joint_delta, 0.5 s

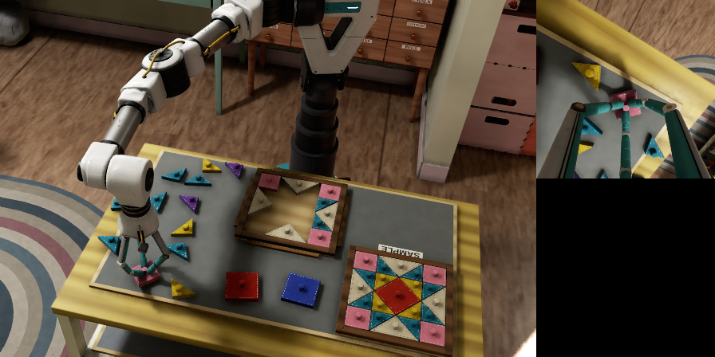R joints 88 48 -74 32 -102 91 -86, 679 -545 855, 0 0 -100, -36 -93 0, 9, tips 0 -10 198, 10 6 198, -10 6 199. Torso joints 289. Base. Camera 1579 -434 1992, -71 13 -69, 13 99 5

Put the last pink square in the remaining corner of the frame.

R505572509743518558802499t500516494i480488491m521488491 B500500500
